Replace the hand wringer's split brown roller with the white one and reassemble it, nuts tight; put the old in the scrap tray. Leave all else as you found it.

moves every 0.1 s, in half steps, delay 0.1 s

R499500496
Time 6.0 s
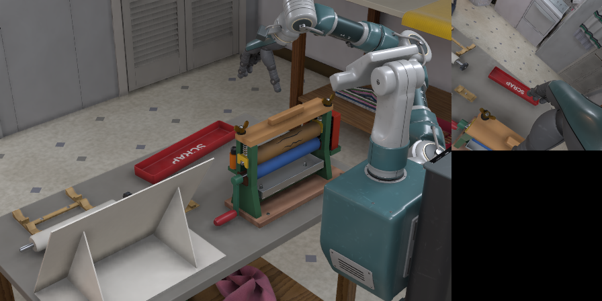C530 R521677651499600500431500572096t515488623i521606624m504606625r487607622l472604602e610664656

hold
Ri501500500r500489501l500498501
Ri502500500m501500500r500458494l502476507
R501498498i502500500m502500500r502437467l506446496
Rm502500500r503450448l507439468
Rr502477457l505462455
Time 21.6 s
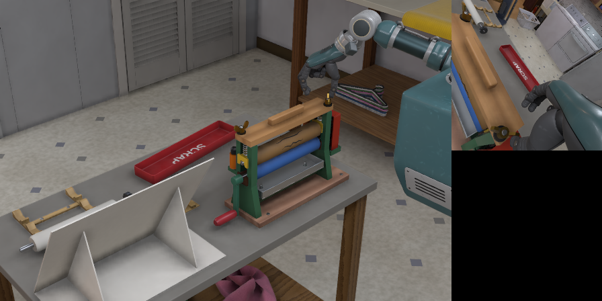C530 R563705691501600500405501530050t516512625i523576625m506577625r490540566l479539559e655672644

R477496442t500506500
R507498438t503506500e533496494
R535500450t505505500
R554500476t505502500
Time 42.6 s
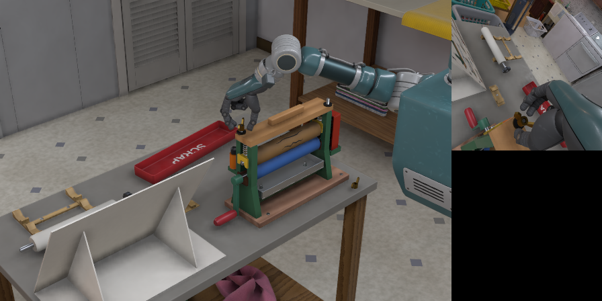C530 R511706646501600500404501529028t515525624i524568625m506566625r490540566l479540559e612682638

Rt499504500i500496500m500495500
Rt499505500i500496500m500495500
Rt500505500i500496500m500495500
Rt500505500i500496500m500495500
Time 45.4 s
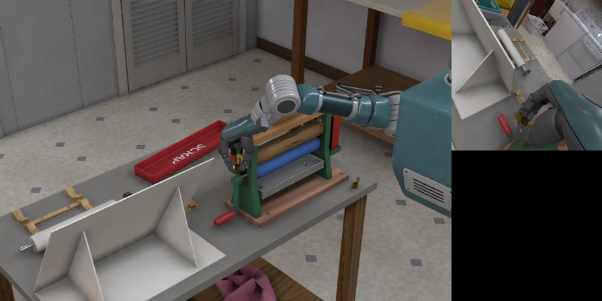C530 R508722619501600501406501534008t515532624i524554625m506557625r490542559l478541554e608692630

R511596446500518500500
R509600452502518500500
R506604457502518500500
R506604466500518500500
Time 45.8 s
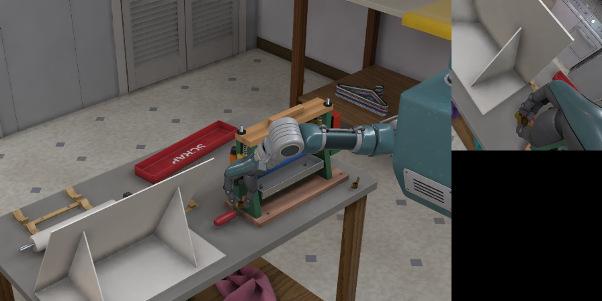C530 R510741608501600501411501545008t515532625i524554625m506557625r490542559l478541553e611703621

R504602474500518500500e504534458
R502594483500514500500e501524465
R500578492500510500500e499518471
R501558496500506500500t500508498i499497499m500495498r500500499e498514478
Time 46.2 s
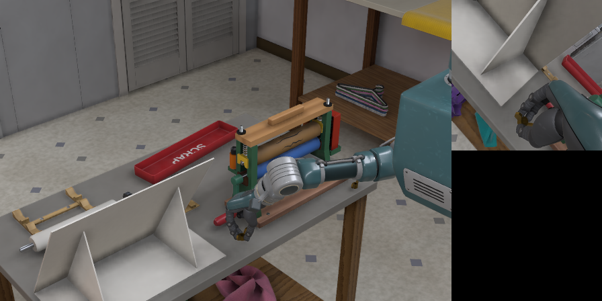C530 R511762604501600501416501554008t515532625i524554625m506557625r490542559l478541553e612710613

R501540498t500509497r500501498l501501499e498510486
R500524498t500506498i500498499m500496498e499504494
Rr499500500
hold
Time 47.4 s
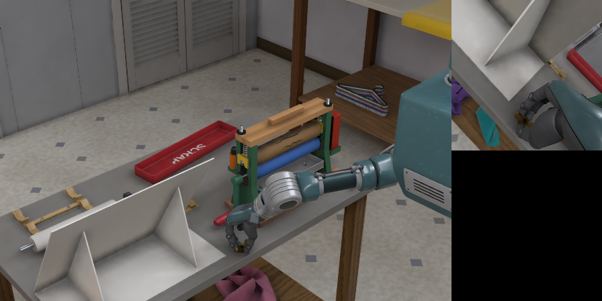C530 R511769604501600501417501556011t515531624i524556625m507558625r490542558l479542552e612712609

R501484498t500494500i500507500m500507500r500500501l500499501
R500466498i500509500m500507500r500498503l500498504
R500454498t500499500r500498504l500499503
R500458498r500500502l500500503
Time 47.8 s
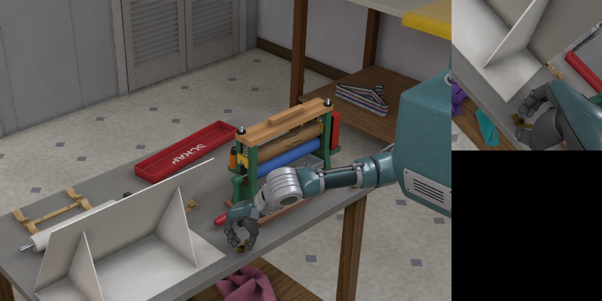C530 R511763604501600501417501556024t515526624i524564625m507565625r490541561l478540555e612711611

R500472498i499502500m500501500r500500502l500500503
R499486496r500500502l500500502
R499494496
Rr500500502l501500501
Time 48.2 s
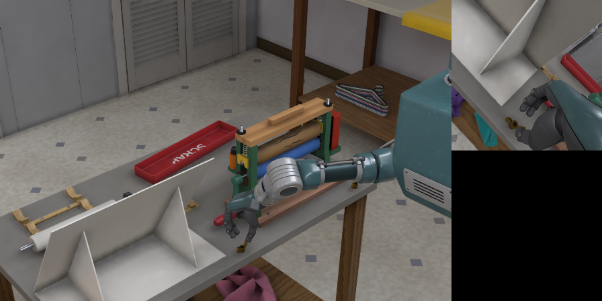C530 R511759604502600501417501556024t515527625i523566625m507566625r490541563l478540558e611711611

Rr500500502
Rr500500502
Rt500499500i500502501
Rt500491502i499512503m499493496
Rt500477502i496525502m498481478
Rt500467499i494532498m499479462l500499501
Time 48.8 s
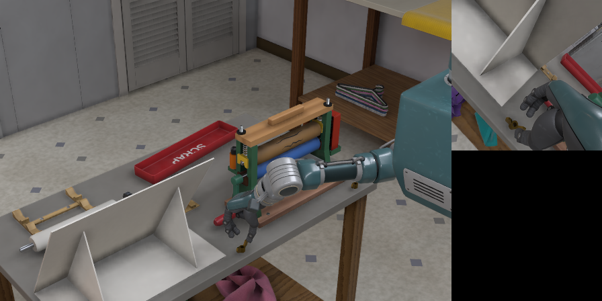C530 R511759604502600501417501556031t514522626i523574627m506562622r490541566l479540559e611711611

Rt501470497i494526496m502486461
Ri495515496m501497473
Rm500500487
hold
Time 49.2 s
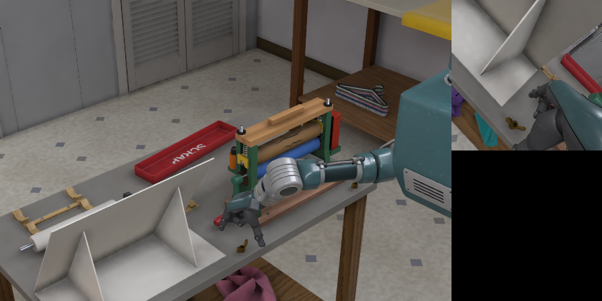C530 R511759604502600501417501556070t515489623i516605624m506544578r490541566l478539560e611711611

Rm500500498
R501494498t500507501i500495501
R502484500t500513502i500490501
R506462500500496500500t500515500i500489500
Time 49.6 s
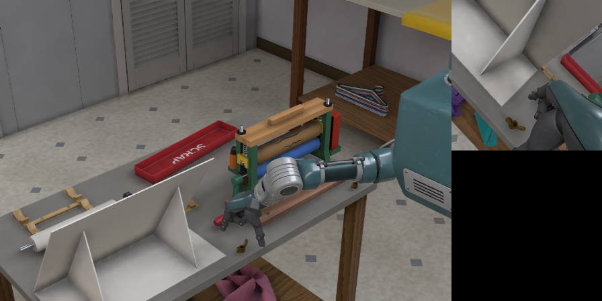C530 R511759604502600501417501556064t515492624i515598626m506544574r490541566l478539560e611711611

R511438501500494500500t500513494
R514416505500490500500t500512487i500492490e505474536
R517402510502488500500t499506491i500490485e503468545
R518396520502488500500t499503494i500497492e504462547
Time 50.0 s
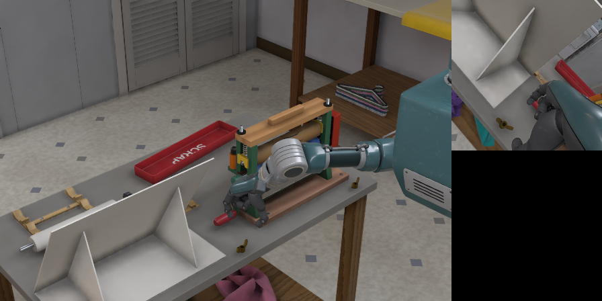C530 R514743605501600501414500551037t516511614i515582617m506544574r490541566l478539560e613706618

R515394527500488500500t500502495i500498493e501460545
R510396539500488500500t500505495i500499501m500500499
R504400548500488500500t500501497i500498497m500499500
R497410563500488500500
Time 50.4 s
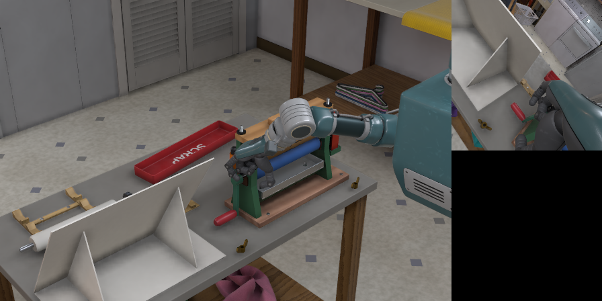C530 R516724612501600501410500545033t515514609i515581613m506544574r490541566l478539560e613700625

R492418572500488500500
R486432582500488500500
R479442590500488500500m500501500
R479458590500488500500
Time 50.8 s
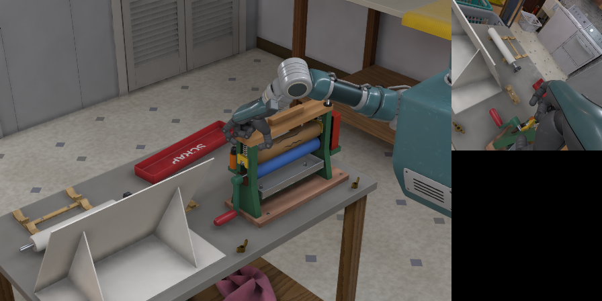C530 R514709627501600501407501537033t515513609i515580611m506543574r490541566l478539560e612690633

R482472585500490500500
R487484569500492500500
R493492547
R498496523
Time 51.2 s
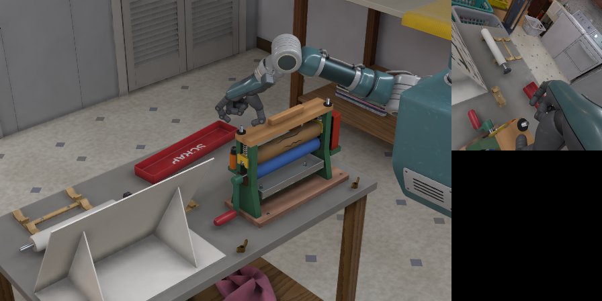C530 R510704644501600500405501530034t515513609i515580611m506544574r490541566l478539560e611683637

R500498506
hold
hold
R499514496t501504498i501498497
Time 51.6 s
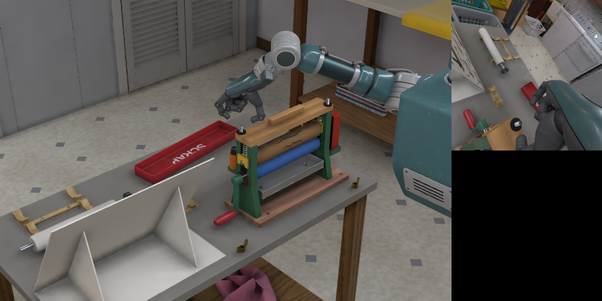C530 R510703646501600500405501530034t515513609i515580611m506544574r490541566l478539560e611682637

R500526498t501506497i501495497
R500538498500498500500
R500538498t501503499i501496499
R501534496t501504500i501495500
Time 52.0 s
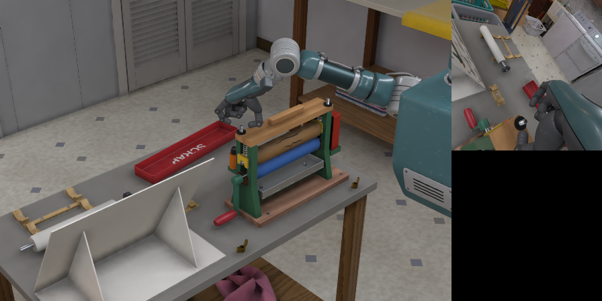C530 R510709646501600500404501530026t516519606i516576608m506544574r490541566l478539560e611684637

R501522496i501495500
R501510498t500503500i500495500
Rt500502500i500495500
R500502498i500495500
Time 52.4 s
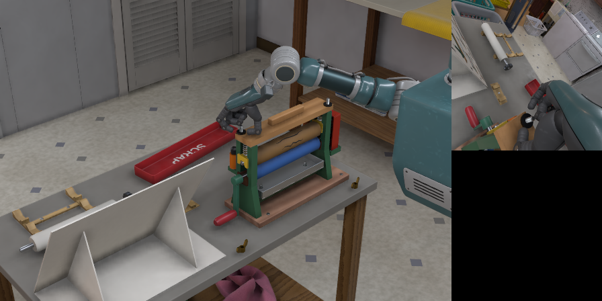C530 R510713646501600500404501529020t517522606i517570608m506544574r490541566l478539560e613686636

Rt500503500i500495500
Rt500504500i500495500
Rt501504500i501495500
Rt501504500i501495500
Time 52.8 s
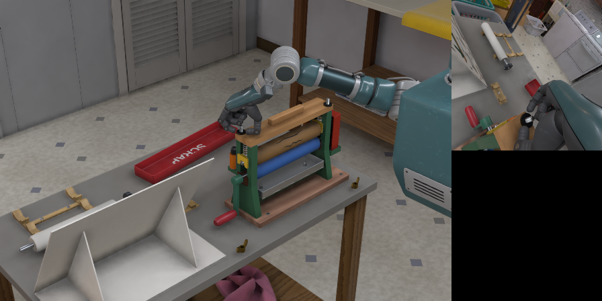C530 R510713646501600500404501529014t517525606i518564608m506544574r490541566l478539560e612686636

Rt501504500i501495500
Rt500501500i500499499
Rt500501499i500497498m500500499l501500499
Rt500503499i501496497m500500497r500500497l501500497
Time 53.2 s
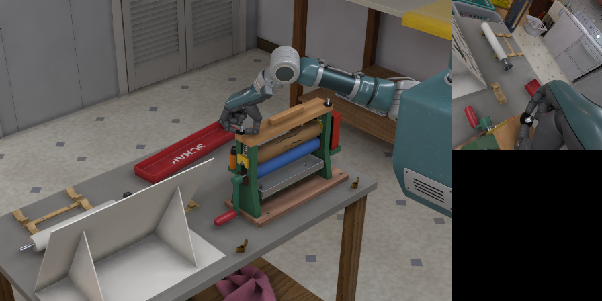C530 R510713646501600500404501529010t517527606i518562608m506544574r490541566l478539560e612686636

hold
Ri501495498m500500497r500500497l501500497
R499498496m500500497r500500497l500500497
R499494496m500500497
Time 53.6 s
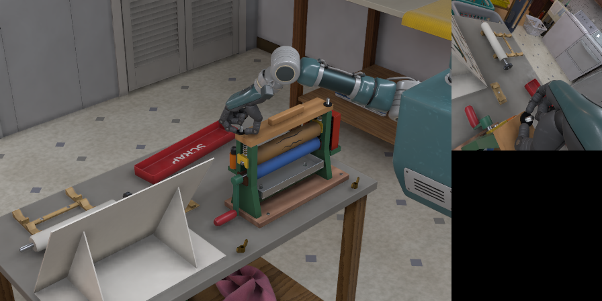C530 R511713646501600500404501530009t518528606i518562608m506544571r490540562l479539556e612686636

R499488496m500500497r500500497l500501498
R499482496
R499478496m500500497r500501498l500501499
R499476496
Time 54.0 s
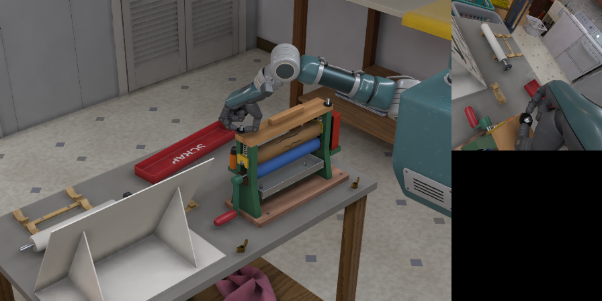C530 R510710646501600500404501530009t518528607i518561608m506544567r490541559l479540553e612685636

R499474496
R499474496m500501499r500501499l500501499
R499478496
R499482496e498486507
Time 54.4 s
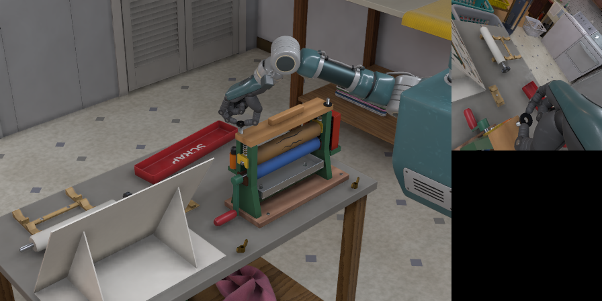C530 R510706646501600500404501529010t518528607i518561608m506545565r490542558l478541552e611683637

R501486498
R501492498
hold
hold
R506496499500504500500
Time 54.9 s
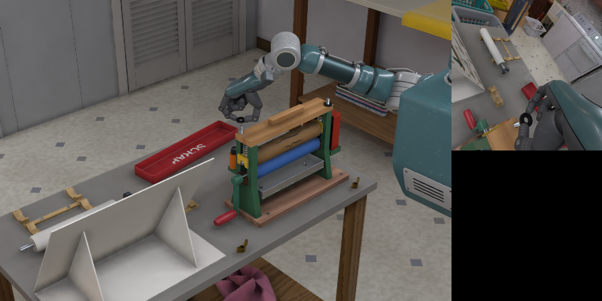C530 R510704646501600500404501529010t518528607i518561608m506545565r490542558l478541552e611682638

R512492499500508500500
R521492501502514500500
R527498501502518500500
R532508502500520500500
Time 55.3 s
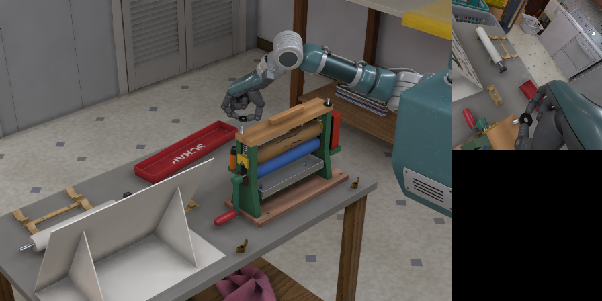C530 R512703646501600500406501534010t518528607i518561608m506545565r490542558l478541552e613682638

R534514504500522500500
R530520503500520500500
R525522500500516500500
R516526498500510498500
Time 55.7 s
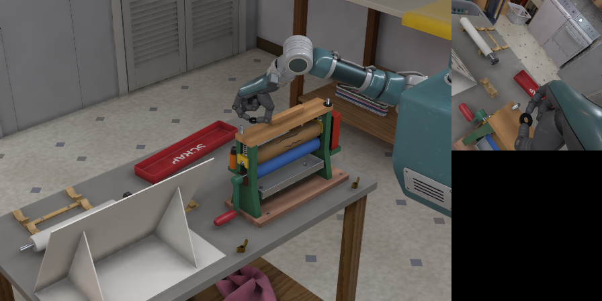C530 R519705648501600501412500548010t518528607i518561608m506545565r490542558l478541552e618685638

R508524498t499503498i500496499
R501524498502502500500
R501522498
hold
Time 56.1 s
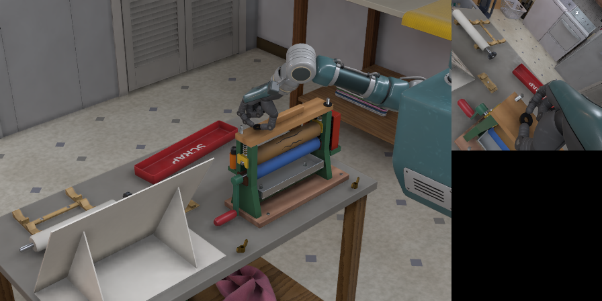C530 R521711648501600501415501552009t517529607i518562609m506545565r490542558l478541552e620687637

hold
R499500496
hold
hold
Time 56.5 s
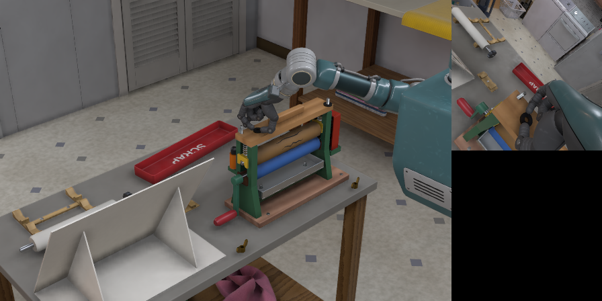C530 R521712648501600501415500552009t517529607i518562609m506545565r490542558l478541552e621688637

Rt500501499i501497499
R499498496t501500500i500499500
Rt500499500i500501500
R500496498t500498500i500502500
R501490498t499497500i499503500
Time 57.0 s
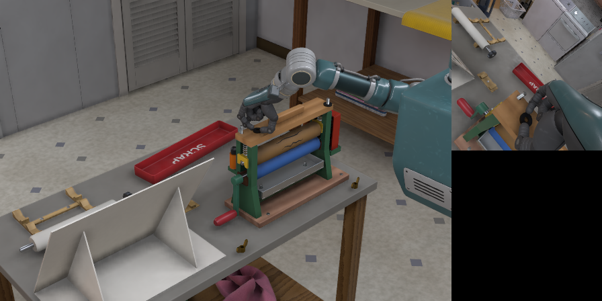C530 R521712648501600501415500552010t518529607i518562609m506545565r490542558l478541552e621688637

R501478498t499494500i499507499m500499503r500500502l500500502
R501464498t499490500i499511499m500499505l501498503
R506454500500502500500t498486505i498515501m500500506r500497504l500499503
R521456511500504500500t498491503i498511502m500500506r500497504
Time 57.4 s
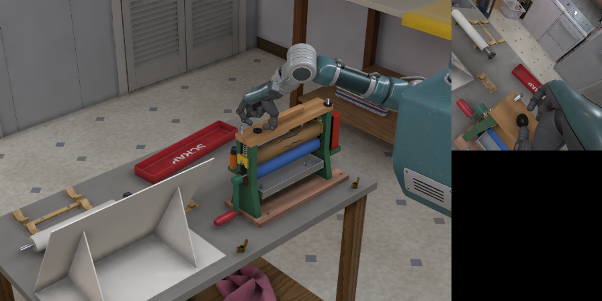C530 R521707648501600501415500552023t517520607i517572608m506544569r490542560l479540555e620686638

R542466527500506500500t499496501l500500502
R563478544500510500500r500500502
R577488553500512500500m500500501l500500502
R585494559500512500500r500501502l500500502
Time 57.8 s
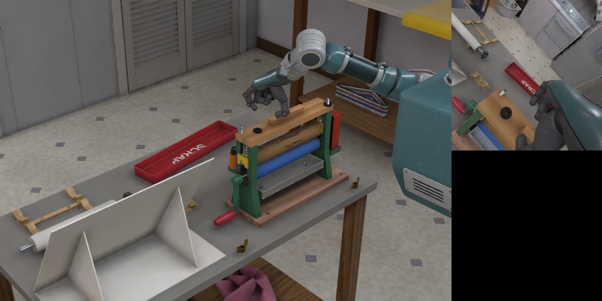C530 R529701653501600501417500556034t515513609i515580610m506544573r490539563l478540557e626684640

R587498558500512500500e583484510
R585500559500512500500r500501502l501499502
R585504559500512500500
R586506561500512500500
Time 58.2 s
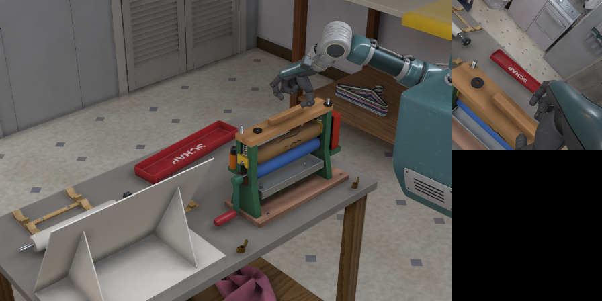C530 R546701666501600501422500563034t515514609i515580610m506544574r490540565l478540559e642681642

R585508559500512500500
R577506553500510500500
R567506545501508498500
R547504531501506498500
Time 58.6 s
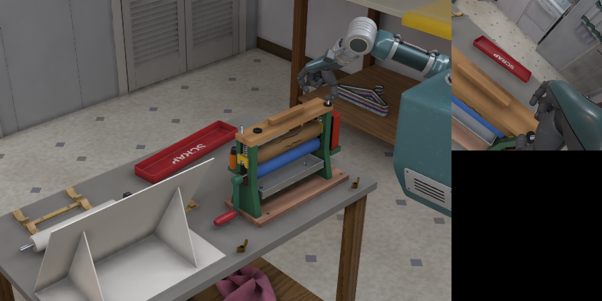C530 R563702678500600500427500569034t515514609i515580610m506544574r490540566l479539560e658678641

R527502518500504500500
R512500505
R504500499500502500500
hold
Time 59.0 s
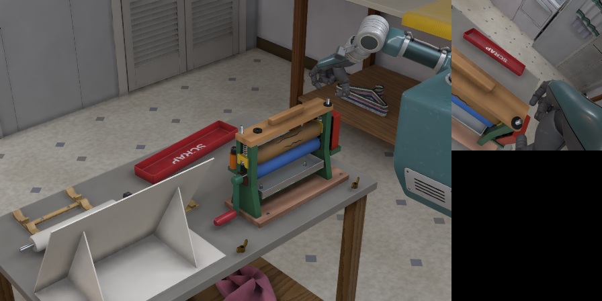C530 R570703683501600500429500571034t515514609i515580610m506544574r490540566l479539560e663676640

hold
hold
R500512498t501505497i501495497
R498524499
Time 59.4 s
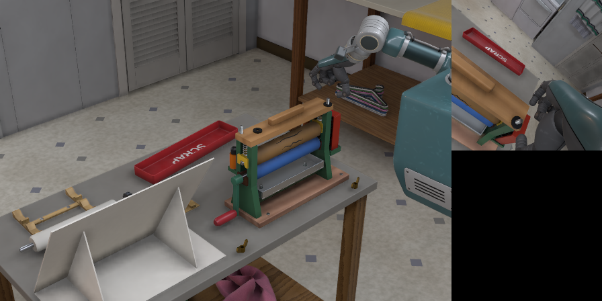C530 R570703683501600500430500571033t515514609i515580610m506544574r490540566l479539560e663676640

R498536499t501505498
R500538498t501505500i501496500
R500534498t500504500i500495500
R500522498t500503500i500495500
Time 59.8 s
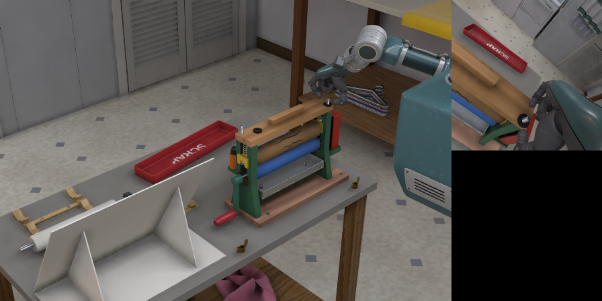C530 R570711683501600500430500571022t517521607i517573608m506544574r490540566l479539560e663679638

R499510496t500502500i500495500
Ri500495500
Rt500501500i500495501
Rt501503499i501495500
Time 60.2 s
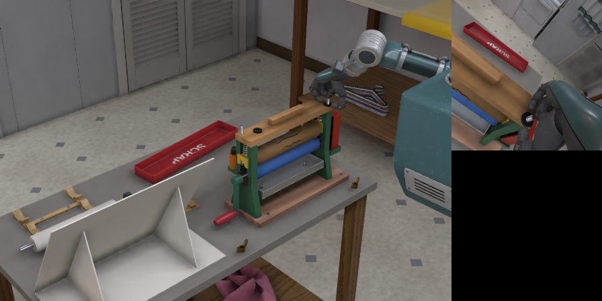C530 R570713683501600501430500571017t517523607i517567607m506544574r490540566l479539560e663679638

Rt501504499i501495500
Rt501504500i501495500
Rt500504500i500495500
Rt500503500i499500500
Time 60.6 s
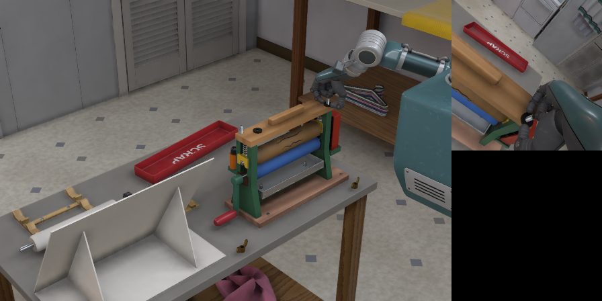C530 R570713683501600501430500571011t518527606i518562608m506544574r490540566l479539560e663679638

Rt500500499i500499499
Rt500503499i501495498m500500499r500500498l500500498
Rt500504498i501494497m500500497r500500497
Rt500502499i501496498l501500497
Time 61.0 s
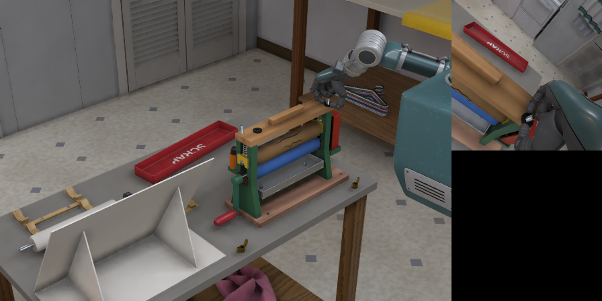C530 R570713683501600500430500571010t518528606i518562608m506544573r491540565l479539559e664679638

Ri501495498m500500497r500500497
R501496498t499502499i501494498m500500497r500500497l501500497
R501492498m500500497
R501486498t499503498m500500497r499500497l500500498
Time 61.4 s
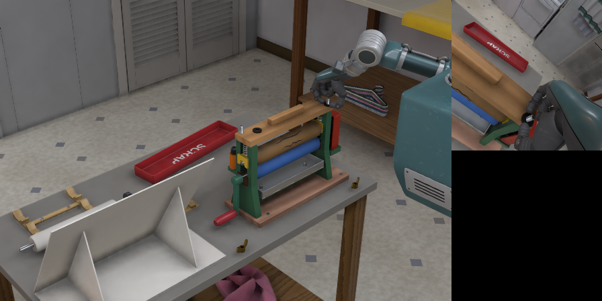C530 R570712683501600500430500571009t518529606i518562608m506544569r491540561l480539555e663679638

R501480496i501494497m500500497l500500498
R499474496m500500497r500500497l500500498
R499472496m500500497l500501498
R499470496m500500497r500501498
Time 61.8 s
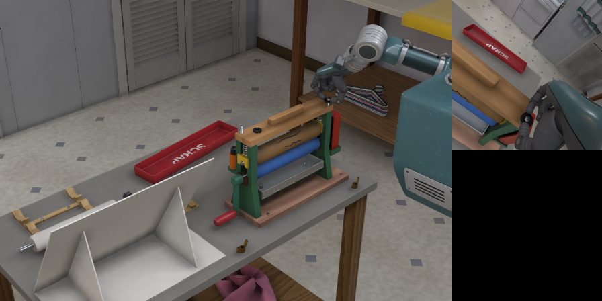C530 R570709683501600500430500571009t518529606i518562608m506544565r490540558l479539553e663678638

R499470496t499503498i501493496m500501498l500501499
R497472497r499501499l500501499
R490478494500498500500r500501499
R473490490500494500500l500501499
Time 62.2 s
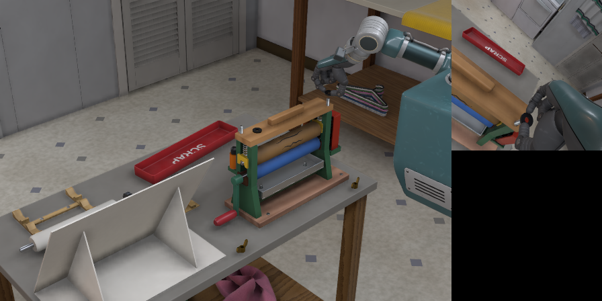C530 R570703683501600501430500571009t518529607i518562608m506545563r490541557l478541552e663676640

R453508485500492498500t499504497r500502499
R447526485500490500500
R458536488500492500500
R480540493
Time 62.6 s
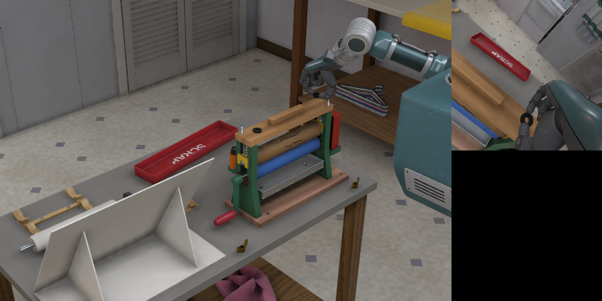C530 R561706681501600500426501567009t518529607i518562608m506545563r490543556l478541551e655679641

R494532493t500505496i502492496
R501522496
hold
Ri501492496
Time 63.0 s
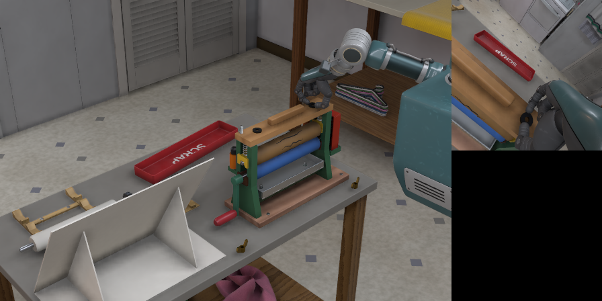C530 R560712681501600500425501566009t518530607i519562608m506545563r490543556l478541551e654682640

hold
hold
Rt500502498i501496498
R499496496t500499500i501500500
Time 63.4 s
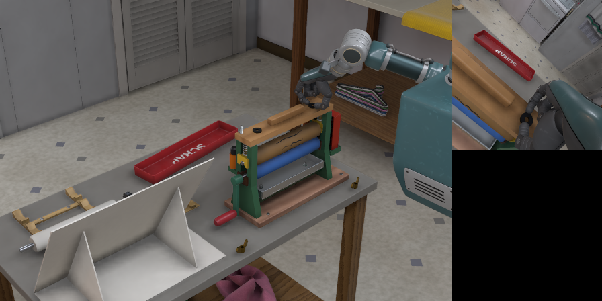C530 R560712681501600500425501566009t518530607i518562608m506545563r490543556l478541551e654682640

Ri500501500
Rt500498500i500502500
R499494496t499496500i499505500m500499502r500499502l500499501e503492503
R501486498t499494500i499507500m500499506r500499504l500499503
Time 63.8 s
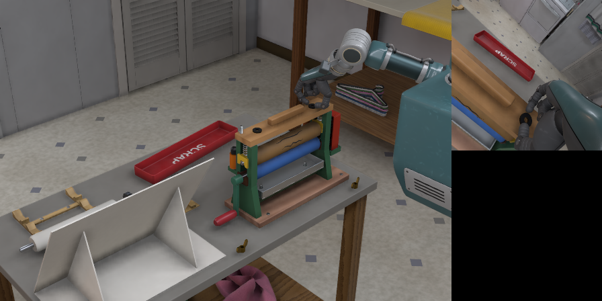C530 R559712681501600500425501566011t518528607i519564608m506545563r490543556l478541551e654682640

R501472498t499496500i498506500l501498506
R501464498m500500506r500499506
R499466496m500500506
R499476494r500499505l500500502
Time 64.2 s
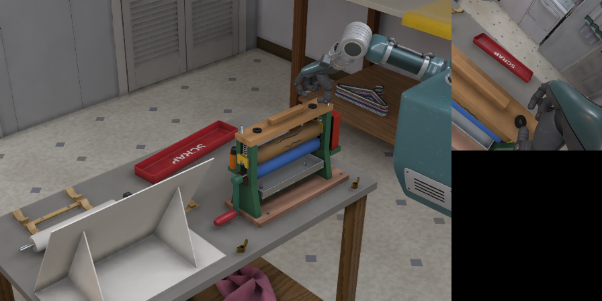C530 R560706681501600500425501566019t517523607i517570608m506544570r490541562l479539556e654679641

R499486494r500500502l500500502
R499494496m500500501r500500502
Rl500500502
hold
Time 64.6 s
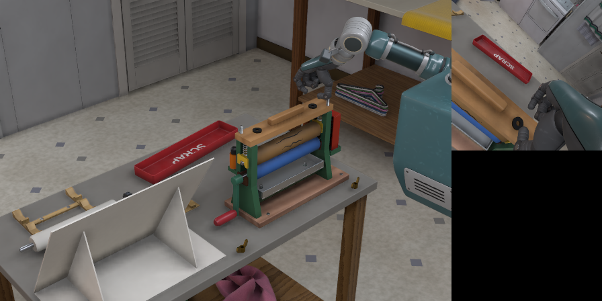C530 R559704680501600500425501566019t517523607i517571608m506544574r490541566l479539559e653678641

hold
Rt500500501i500501502m500500501
Rt501495508i500508510m499501512
Rt500482516i501521516m498512533
Rt500471515i505529513m499541547
Rt500472508i505523506m501555536
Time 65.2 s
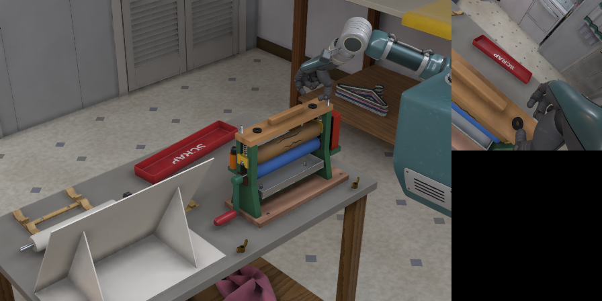C530 R559704680501600500425501566031t518517616i516581619m505545589r490541566l478539560e653679641

Rt498482501i506510501m502548517
Ri503504499m502527502
hold
hold
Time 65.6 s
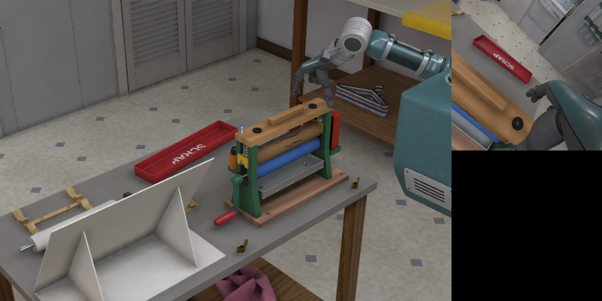C530 R559704680501600500425501566096t516489623i523603625m506603626r490541566l478539560e653679641

R491496490502502500500t499506501i500493501m500494500
R481494480502504500500t499511501i500487501m500488500
R467490467500506500500t500515501i500486501m500488500
R457486461500508500500t500512500i501489500m500488500
